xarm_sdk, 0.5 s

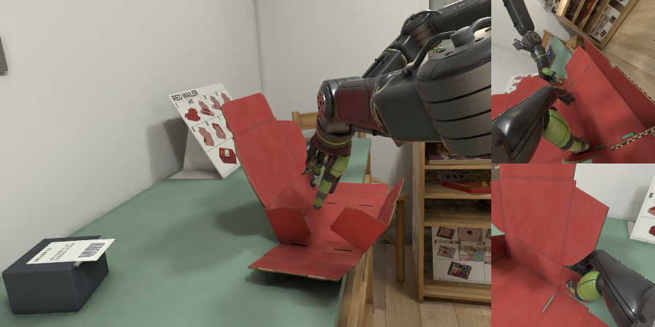R 531 -144 822, -8 57 -82, 99 13 -1, 0, tips 15 42 123, 22 56 125, 4 51 125, -10 43 56, -22 42 51. L 464 60 867, 37 1 -93, 1 100 1, 80, tips 15 1 124, 24 -94 125, 6 -95 125, -10 -40 66, -21 -39 59. Base. Camera 327 802 1132, 35 -90 -25, -94 -34 -10
right.set_servo_cartesian([530.8, -144.1, 822.2, -179.6, -34.9, 97.2])
right.set_gripper_position(0)
right.move_thumb(15.4, 41.7, 123.1)
right.move_index(22.0, 56.1, 125.1)
right.move_middle(4.1, 51.0, 124.6)
right.move_ring(-10.3, 43.3, 56.2)
right.move_little(-22.0, 42.1, 50.8)
left.set_servo_cartesian([463.8, 59.8, 866.9, 179.4, 21.4, 179.3])
left.set_gripper_position(710)
left.move_thumb(15.1, 0.8, 124.5)
left.move_index(24.0, -94.1, 125.4)
left.move_middle(6.4, -94.6, 125.3)
left.move_ring(-9.9, -40.3, 65.7)
left.move_little(-21.4, -39.4, 59.4)
base.move(0.0, 0.0, 0.0)

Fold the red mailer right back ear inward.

right.set_servo_cartesian([529.5, -145.0, 819.1, -179.4, -34.7, 97.1])
right.move_thumb(15.8, 67.6, 110.2)
right.move_index(19.7, 37.9, 117.0)
right.move_middle(5.2, 38.9, 117.4)
right.move_ring(-10.4, 43.4, 56.1)
right.move_little(-21.5, 41.7, 51.2)
left.set_servo_cartesian([469.0, 43.4, 794.8, 179.2, 11.5, 180.8])
left.move_thumb(14.8, 0.9, 124.5)
left.move_index(23.7, -93.2, 125.6)
left.move_middle(6.3, -93.9, 125.0)
left.move_ring(-9.9, -40.3, 65.9)
left.move_little(-21.0, -39.5, 59.5)
base.move(0.0, 0.1, 0.0)
